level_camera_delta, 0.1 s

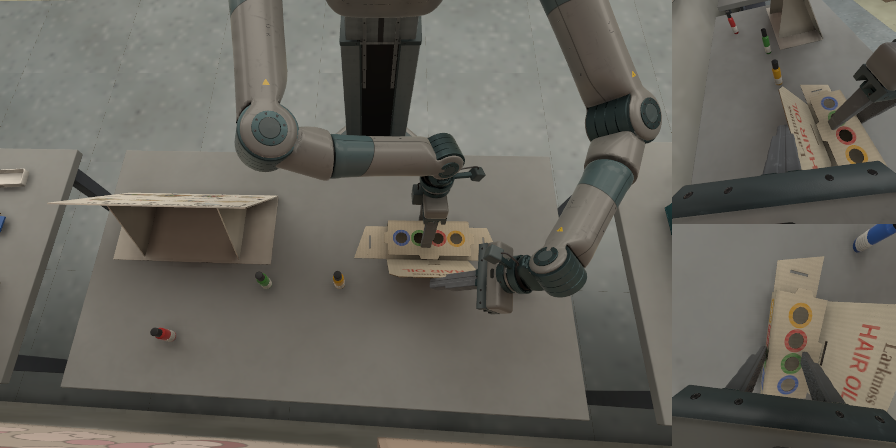R 158 960 361, -1 97 -22, -3 -22 -97, 63. L 163 894 211, -63 77 10, 16 1 99, 0. Base. Camera 1858, -6 93 37, 100 6 0

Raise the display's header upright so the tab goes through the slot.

R500500500500500500499 L501485538501501501500 B500500500
